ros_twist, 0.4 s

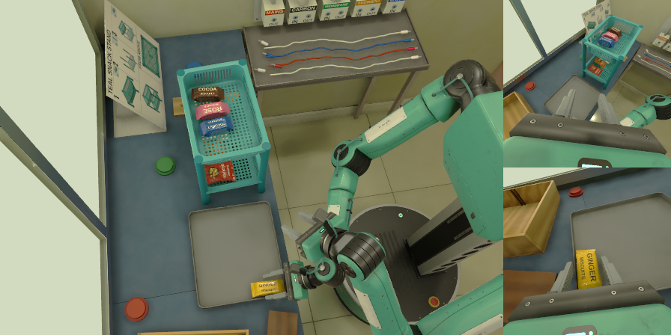R 686 89 42, 81 -9 -57, -11 -99 0, 54. L 633 26 444, 39 -64 -66, -89 -46 -9, 45. Base. Camera 832 318 1433, -12 -42 -90, -98 22 3

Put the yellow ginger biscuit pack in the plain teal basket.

right_twist: {linear: {x: 0.000, y: 0.001, z: -0.002}, angular: {x: 0.01, y: -0.02, z: 0.02}}
right_gripper: {position: 0.030}
left_twist: {linear: {x: 0.000, y: 0.000, z: 0.000}, angular: {x: 0.00, y: 0.00, z: 0.00}}
left_gripper: {position: 0.045}
cmd_vel: {linear: {x: 0.000, y: 0.000}, angular: {z: 0.000}}
